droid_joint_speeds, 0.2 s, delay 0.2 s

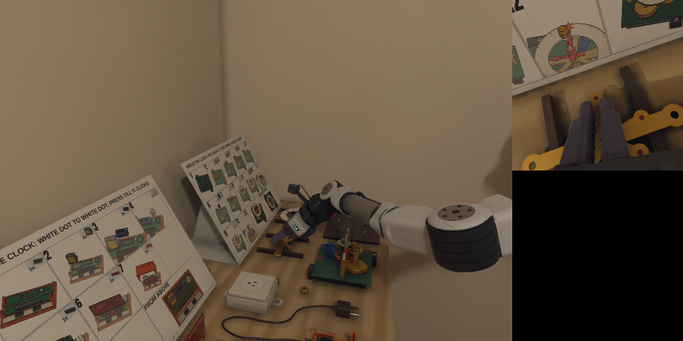R joints -40 73 97 85 -31 -55 115, 955 -42 824, 73 2 -68, 2 -100 0, 7. Torso joints 665. Base. Camera 570 791 1305, 45 -84 -29, -88 -47 -2

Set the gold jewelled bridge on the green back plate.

[-0.09, 0.14, -0.09, 0.23, -0.15, -0.17, 0.04, 1.00, 0.000, 0.000, 0.000, 0.00]
